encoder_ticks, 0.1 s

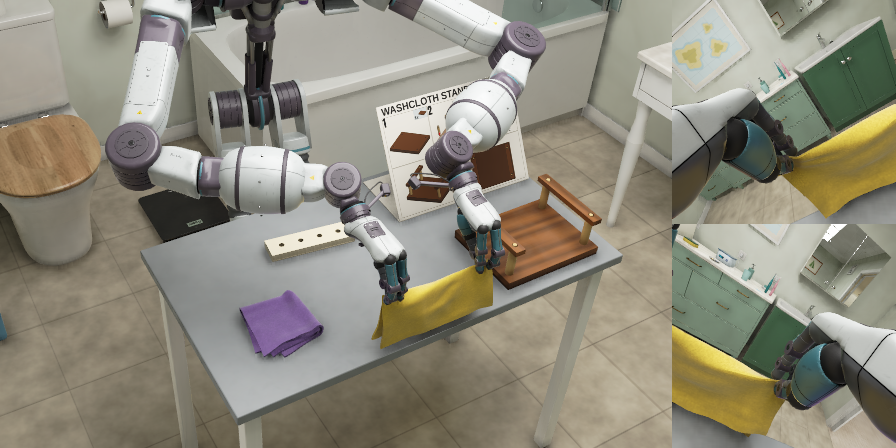R joints 79 27 -81 97 9 -63 75, 813 55 965, 38 7 -92, 91 14 39, 0, tips 22 45 152, 34 63 154, 7 61 154. L joints 70 55 -71 108 10 -63 78, 781 280 965, 37 7 -92, -91 -16 -38, 0, tips 21 -46 153, 34 -62 155, 8 -64 154. Torso joints 530. Base. Camera 1981 -495 2221, -72 26 -64, 32 95 2
2942,2352,1122,3149,2156,1329,2899,0,22,45,152,34,63,154,7,61,154,2839,2676,1236,3282,2159,1330,2940,0,21,-46,153,34,-62,155,8,-64,154,530,0,0,2048

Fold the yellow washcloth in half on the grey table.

2933,2360,1118,3162,2148,1330,2904,0,24,69,143,31,52,149,7,51,148,2834,2680,1226,3294,2149,1324,2954,0,25,-73,143,30,-48,149,8,-53,148,531,0,0,2048
